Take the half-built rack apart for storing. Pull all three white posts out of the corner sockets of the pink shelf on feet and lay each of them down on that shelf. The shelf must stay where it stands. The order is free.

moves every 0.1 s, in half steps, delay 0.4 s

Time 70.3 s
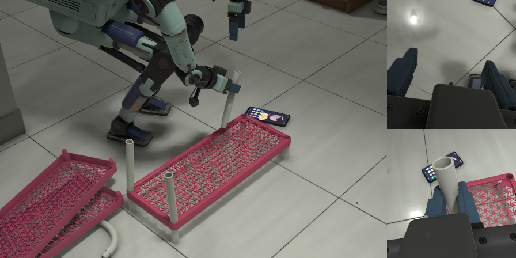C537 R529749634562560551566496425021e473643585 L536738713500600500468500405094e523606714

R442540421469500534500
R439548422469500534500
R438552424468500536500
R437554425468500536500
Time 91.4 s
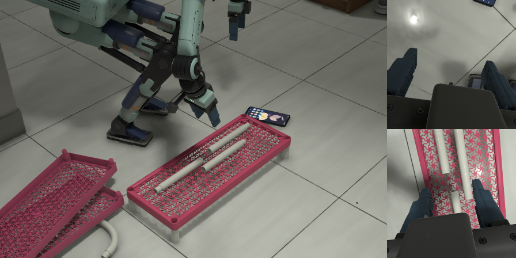C537 R507750594525593526571500429058e493629615 L536738713500600500468500405094e523606714

hold
hold
hold
hold
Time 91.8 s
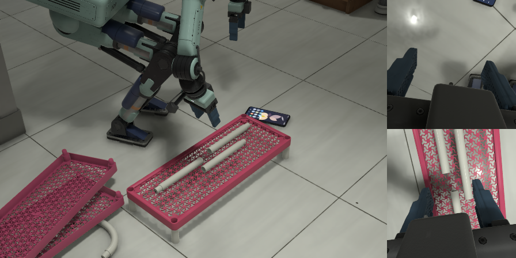C537 R507750594525593526571500429058e493629615 L536738713500600500468500405094e523606714

done
